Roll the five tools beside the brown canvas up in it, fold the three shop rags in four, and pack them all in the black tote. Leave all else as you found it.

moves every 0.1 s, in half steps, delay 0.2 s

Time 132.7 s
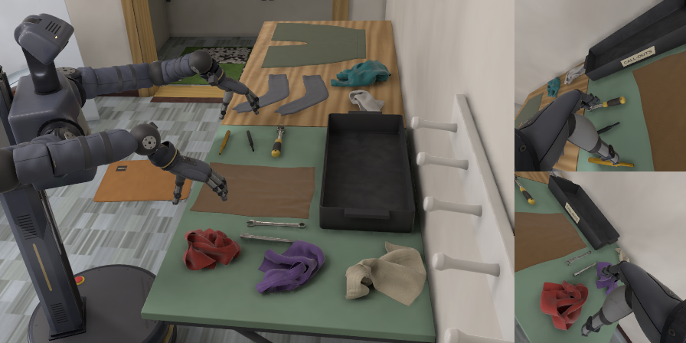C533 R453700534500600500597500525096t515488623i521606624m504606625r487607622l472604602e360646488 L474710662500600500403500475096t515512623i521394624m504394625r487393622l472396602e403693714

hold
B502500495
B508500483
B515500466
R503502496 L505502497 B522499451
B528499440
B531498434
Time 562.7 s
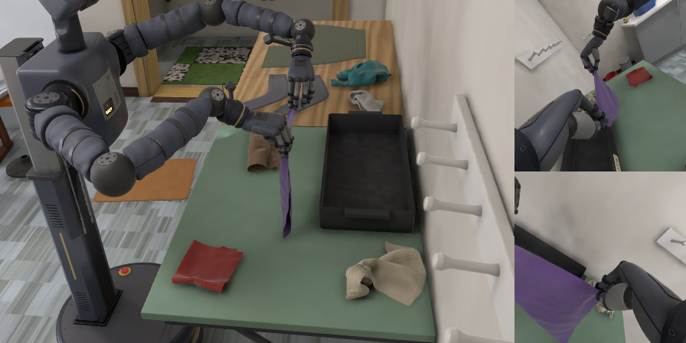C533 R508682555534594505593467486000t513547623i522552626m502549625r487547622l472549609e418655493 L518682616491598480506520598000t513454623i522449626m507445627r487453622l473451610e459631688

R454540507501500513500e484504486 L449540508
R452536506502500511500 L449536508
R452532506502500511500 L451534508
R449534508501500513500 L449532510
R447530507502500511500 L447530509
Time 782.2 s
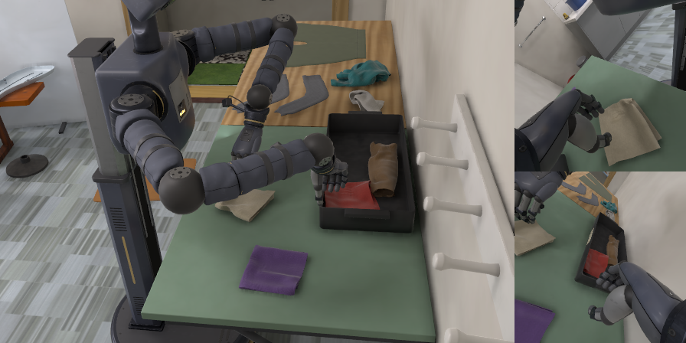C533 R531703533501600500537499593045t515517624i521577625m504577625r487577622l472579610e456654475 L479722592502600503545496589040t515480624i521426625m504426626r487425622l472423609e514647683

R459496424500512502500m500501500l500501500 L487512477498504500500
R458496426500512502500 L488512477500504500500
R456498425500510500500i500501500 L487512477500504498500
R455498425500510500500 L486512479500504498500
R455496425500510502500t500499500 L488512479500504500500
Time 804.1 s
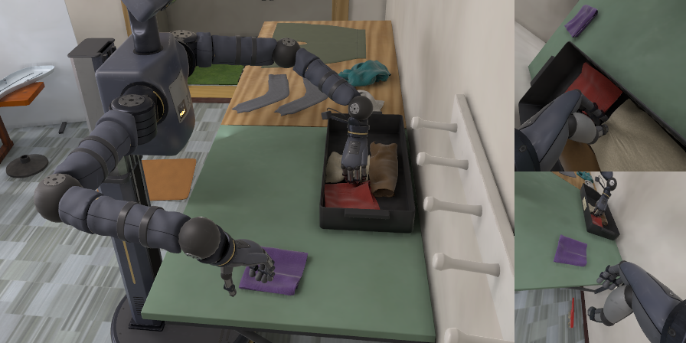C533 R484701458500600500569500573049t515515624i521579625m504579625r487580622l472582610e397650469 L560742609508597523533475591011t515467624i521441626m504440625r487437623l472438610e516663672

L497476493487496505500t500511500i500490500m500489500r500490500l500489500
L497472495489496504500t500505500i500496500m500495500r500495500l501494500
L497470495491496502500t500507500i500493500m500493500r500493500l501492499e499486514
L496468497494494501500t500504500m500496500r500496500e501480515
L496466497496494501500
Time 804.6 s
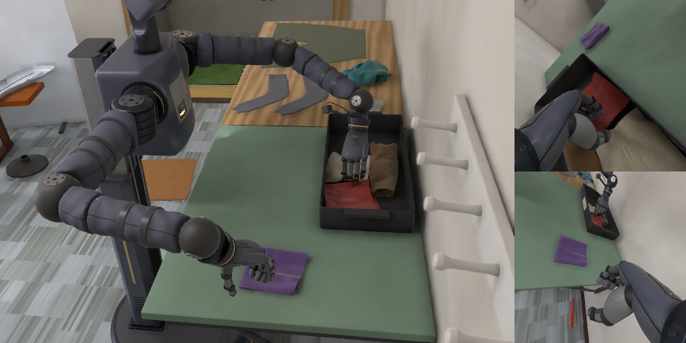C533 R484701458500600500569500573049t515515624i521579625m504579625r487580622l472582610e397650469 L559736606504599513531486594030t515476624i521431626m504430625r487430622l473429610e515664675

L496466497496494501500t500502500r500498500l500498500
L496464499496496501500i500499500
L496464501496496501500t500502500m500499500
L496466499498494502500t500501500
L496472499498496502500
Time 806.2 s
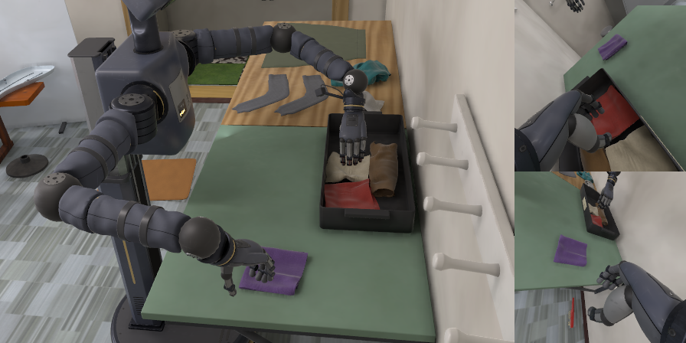C533 R484701458500600500569500573049t515515624i521579625m504579625r487580622l472582610e397650469 L555720602501600506514494599039t515480624i521426625m504426625r487426622l473424609e514653684

L461484451498460500500
L461488451498462500500e501448484
L461490453496462499500e501440474
L462490455496460499500
L462492455498460502500
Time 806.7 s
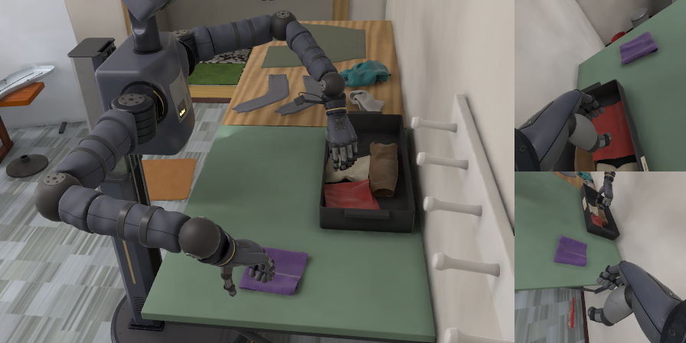C533 R484701458500600500569500573049t515515624i521579625m504579625r487580622l472582610e397650469 L544716589500600504479496598039t515480624i521426625m504426625r487426622l473424609e514641681

L462494457498460502500
L462496459498460500500
L463500462498460500500
L465502464498460500500
L465502464498460498500
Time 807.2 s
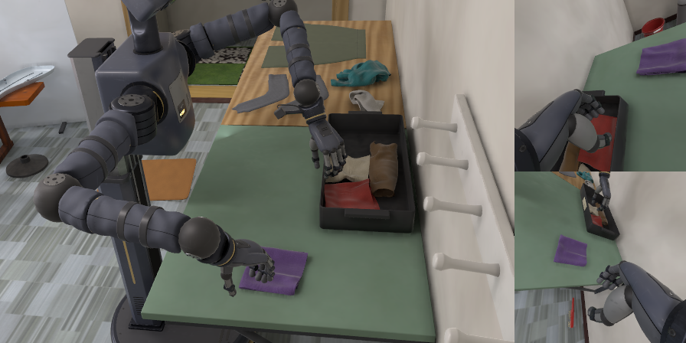C533 R483701458500600500569500573049t515515624i521579625m504579625r487580622l472582610e397650469 L535715578499600502448498586039t515480624i521426625m504426625r487426622l473424609e514629670

L465502464496460497500e509530457
L465506464496460497500e511542459
L466508466498460498500
L464510468498460498500
L464512468498460498500
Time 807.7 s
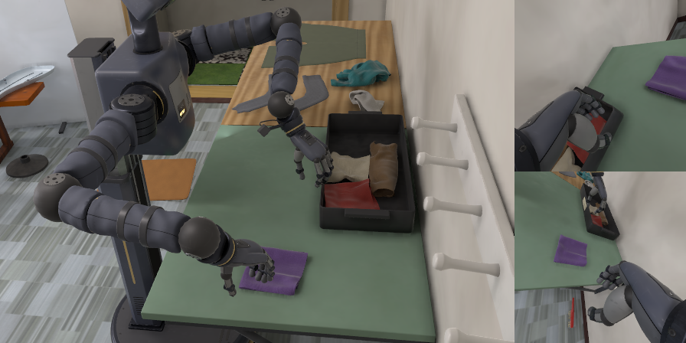C533 R483701458500600500569500573049t515515624i521579625m504579625r487580622l472582610e397650469 L526716569501600500421501561039t515480624i521426625m504426625r487426622l473424609e516635659

L463514470500460498500
L465516470500462498500e492534433
L467518473498462498500e492562441
L467520475498462498500e491578445
L468522477498462498500e484582450
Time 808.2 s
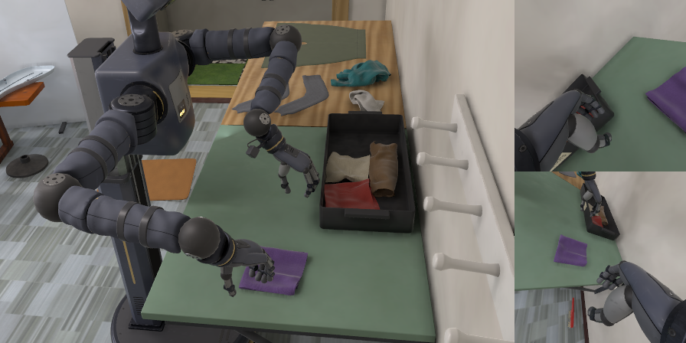C533 R483701458500600500569500573049t515515624i521579625m504579625r487580622l472582610e397650469 L516720560503600500404503528039t515480624i521426625m504426625r487426622l473424609e515642641

L470522479498466498500e479578453
L475518482500470498500e478560459
L480516488500476498500e480544467
L488510491500486498500e486528479
L495506497500494498500
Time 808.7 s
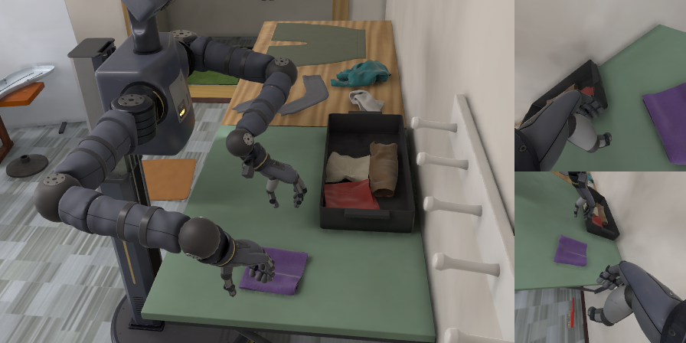C533 R483701458500600500569500573049t515515624i521579625m504579625r487580622l472582610e397650469 L508725554505600500400505496039t515480624i521426625m504426625r487426622l473424609e510662628

hold
hold
B500500497
B500500486
B500500469
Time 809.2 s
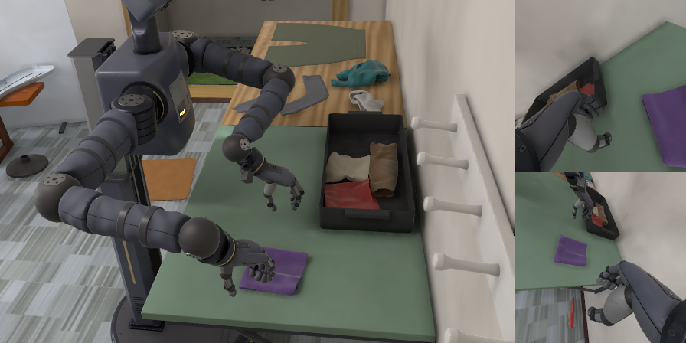C533 R483701458500600500569500573049t515515624i521579625m504579625r487580622l472582610e397650469 L507726553506600501400506492039t515480624i521426625m504426625r487426622l473424609e508665625

R496500499 B500500453
R493500496 L496498497 B500500441
L496498497 B500500434
B500500432
L500500500 B500500435
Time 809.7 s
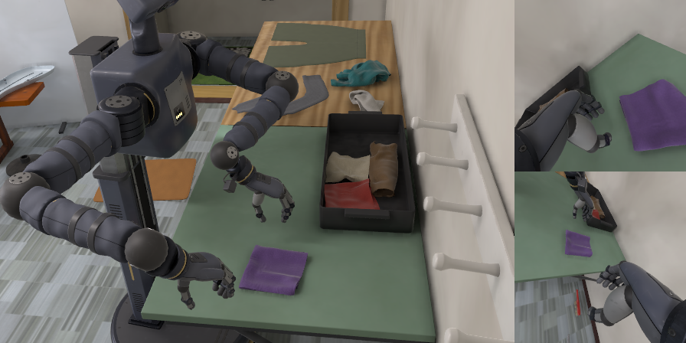C533 R459701448500600500579500561049t515515624i521579625m504579625r487580622l472582610e379650471 L498726539505600500400505508039t515480624i521426625m504426625r487426622l473424609e510665612

B500500442
B500500454
L502500502 B500500469
L504500503 B500500485
R508498502 L505500503
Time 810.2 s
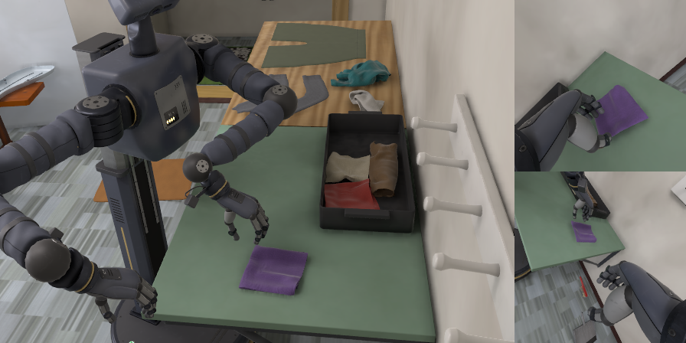C533 R424701441501600500590500543049t515515624i521579625m504579625r487580622l472582610e349650482 L481726521506600499404506529039t515480624i521426625m504426625r487426622l473424609e508665589

hold
hold
hold
hold
L498516502e497524504
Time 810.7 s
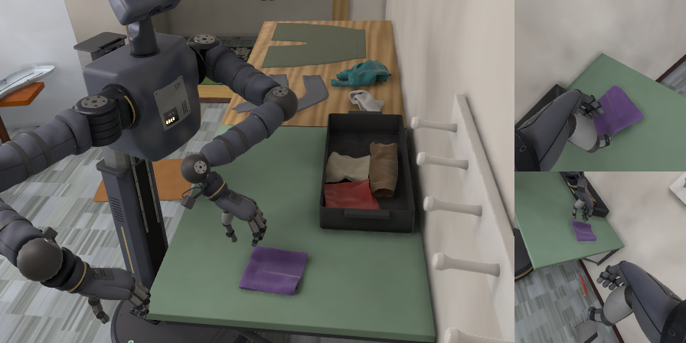C533 R423701441500600500591500542049t515515624i521579625m504579625r487580622l472582610e346650483 L480726521505600499405506530039t515480624i521426625m504426625r487426622l473424609e508665587

L500536502e492548507
L498556502498500498500e487568512
L496564499e481576514
L494562501499500496500e479570514
L496556501e481558514
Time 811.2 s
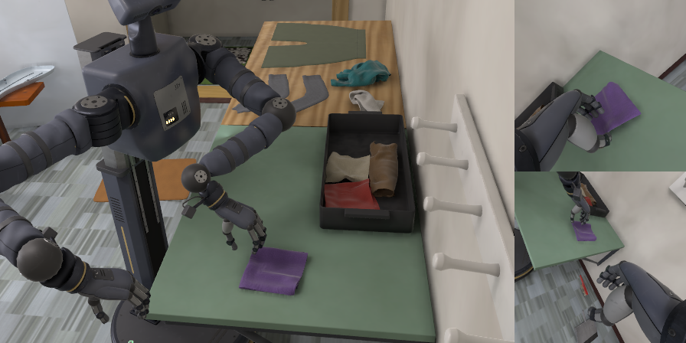C533 R423701441500600500591500542049t515515624i521579625m504579625r487580622l472582610e346650483 L480735521506600498405507530039t515480624i521426625m504426625r487426622l473424609e507674588

L498546502e483552515
L498534502e485544515
L500518502498500500500e490524508
Le497508504
L500500500
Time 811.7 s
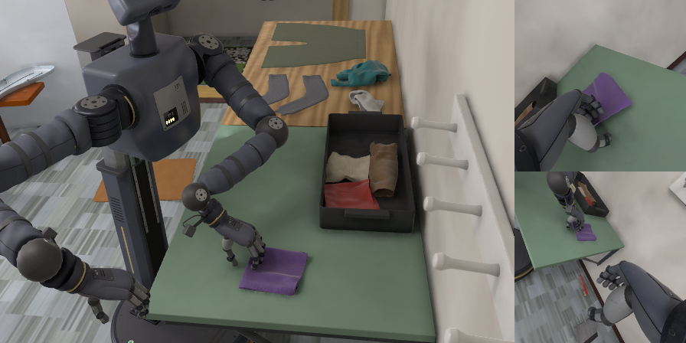C533 R423701441500600500591500542049t515515624i521579625m504579625r487580622l472582610e346650483 L479747521508600498405508530039t515480624i521426625m504426625r487426622l473424609e501691592

hold
Lr500503500l500502500
L502502500t501495500i500502500m500501500r500506500l500506500
L504504499t501491499i500504500m500502500
L506504499t501489498i500506499m500503499
L508504500t500493499m500503500r500502500l500502500
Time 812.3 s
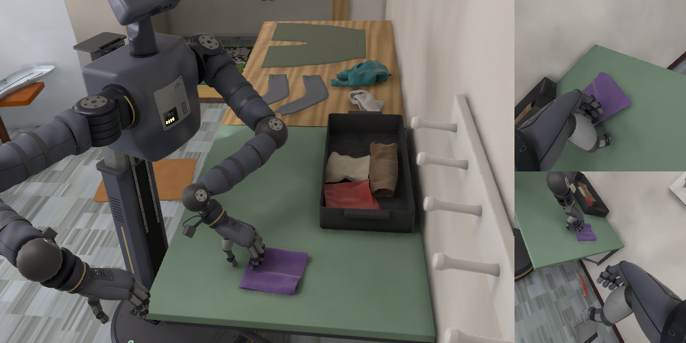C533 R423701441500600500591500542049t515515624i521579625m504579625r487580622l472582610e346650483 L479747521508600497405508530038t515480624i521427625m504426625r487429622l473426609e501691592

L506502499t500494499i500505499m500503500r500503500l500503500
L506500499t500498500i500502500
L506500499t500496499i500504500m500503500r500503500l500503500
L504500499t500499500i500502500m500502500
L504500499t499503502i500500501m500502501l500502500
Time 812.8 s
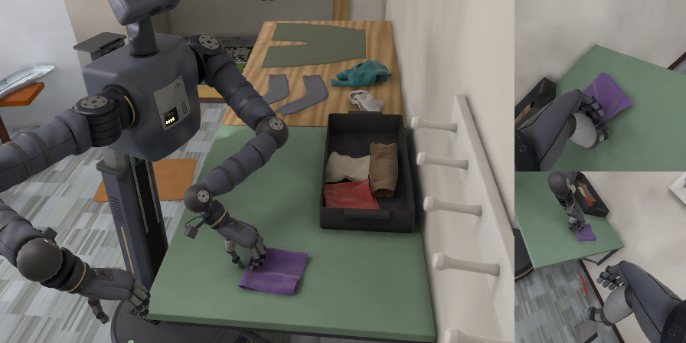C533 R423701441500600500591500542049t515515624i521579625m504579625r487580622l472582610e346650483 L481748520508600497405509530021t516468623i521433625m504431625r487434622l473432609e502691593

L504500499t499502502i500502501m500503501r500503500l500503500
L506500499t500500501m500504500
L506500499t500497500i500505500m500505500r500504500l500504500
L506500499t500496500i500505500m500505500
L504500499t500496500i500505500m500505500r500504500l500504500
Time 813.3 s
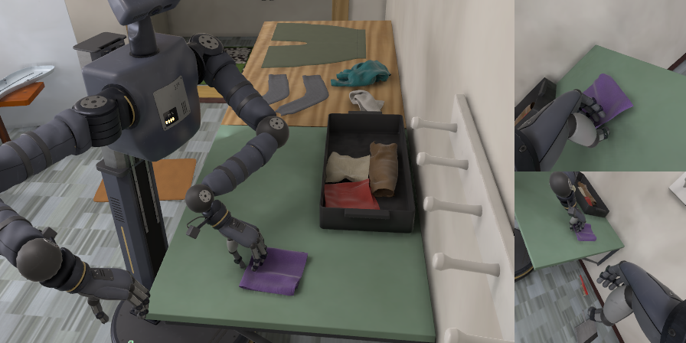C533 R423701441500600500591500542049t515515624i521579625m504579625r487580622l472582610e346650483 L482748520508600497405509530017t515469624i521437625m504436625r487438622l472436609e502691593

L504500499t500496500m500505500
L504500499t500497499m500501499r500506500l500505500
L504504499t500492497i500505498m500502499r500506500l500505500
L504504499t501489497i499506498m500503499l500505500
L502504498
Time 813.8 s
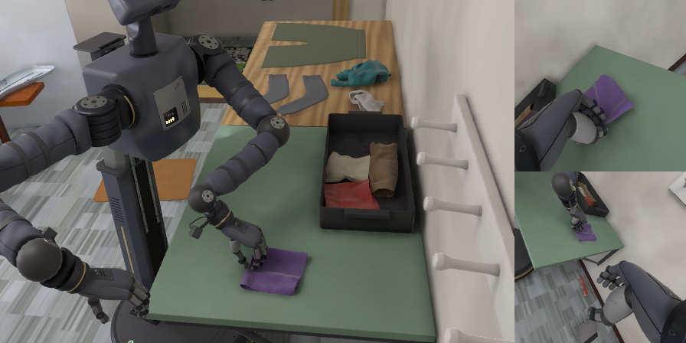C533 R423701441500600500591500542049t515515624i521579625m504579625r487580622l472582610e346650483 L483747519508600497405509530006t515463624i521443625m504442625r487443622l472441609e502690593

L502506500
Li500506498r500502499
hold
Lm501502499l500501500
Lt501491497
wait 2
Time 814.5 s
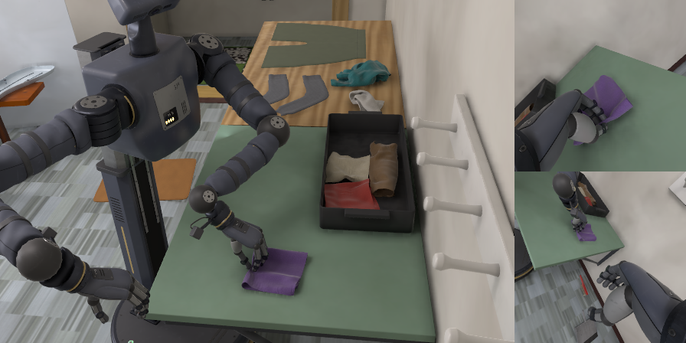C533 R423701441500600500591500542049t515515624i521579625m504579625r487580622l472582610e346650483 L484748519508600497405509530002t515461624i521444625m504444624r487447622l472447609e502690593

L506486499500500498500e501504504
L515470499501500496500e502510509
L523454497499502496500e508504512
L529440498
L533434501500504500500
L534436503502506500500
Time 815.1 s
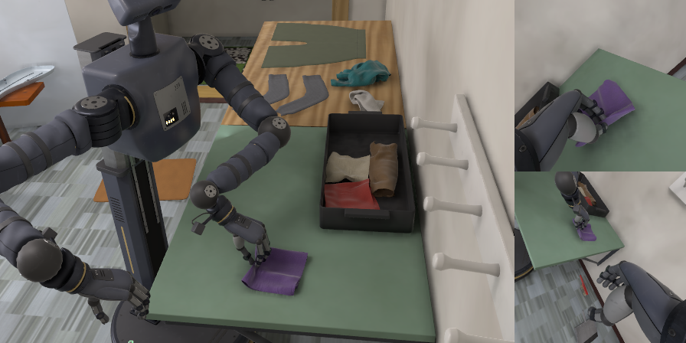C533 R423701441500600500591500542049t515515624i521579625m504579625r487580622l472582610e346650483 L487740519511599497405511531001t515460623i521444625m505444624r487448622l472447609e505690595

L532436505502508502500
L527434508501510504500e540450513
L524434513501512504500e546436516
L521434517503514507500e539448520
L518438520503512507500e530464523
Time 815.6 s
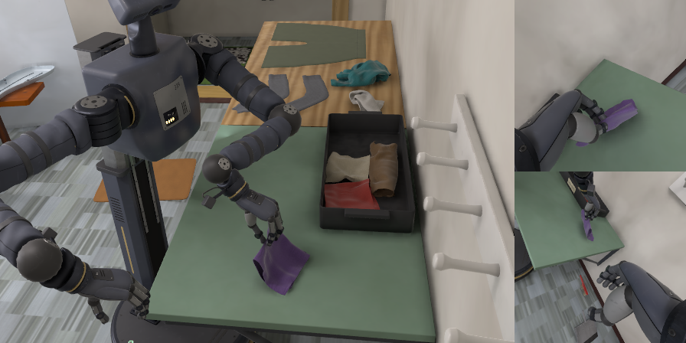C533 R423701441500600500591500542049t515515624i521579625m504579625r487580622l472582610e346650483 L495724520509600497407509536001t515460623i521444625m505444624r487448622l472447609e512682598

L516446520503510505500e526468522
L510456519502510502500e521476519
L507466514502508502500
L504482509
hold
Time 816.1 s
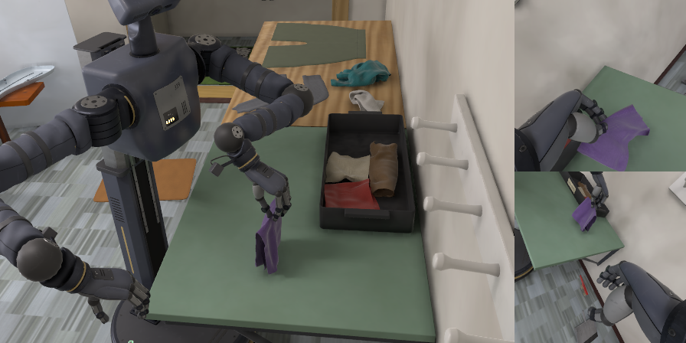C533 R423701441500600500591500542049t515515624i521579625m504579625r487580622l472582610e346650483 L499709525504600498412504547001t516460623i521444625m505444624r487448622l472447609e521672604

hold
hold
hold
hold
hold
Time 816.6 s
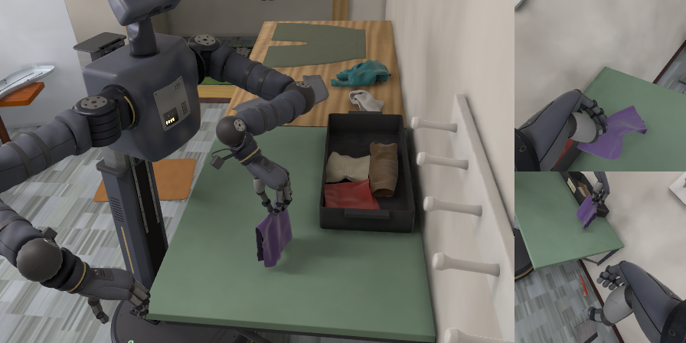C533 R423701441500600500591500542049t515515624i521579625m504579625r487580622l472582610e346650483 L500707526503600499412504548001t516460623i521444625m505444624r487448622l472447609e521671605

hold
hold
hold
hold
hold
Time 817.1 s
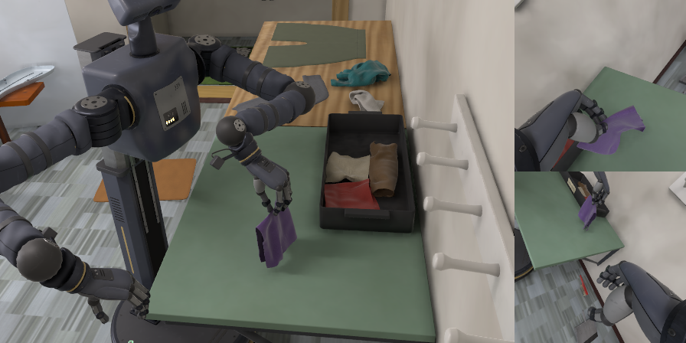C533 R423701441500600500591500542049t515515624i521579625m504579625r487580622l472582610e346650483 L500707526503600499412504548001t516460623i521444625m505444624r487448622l472447609e521671605

hold
hold
hold
hold
hold
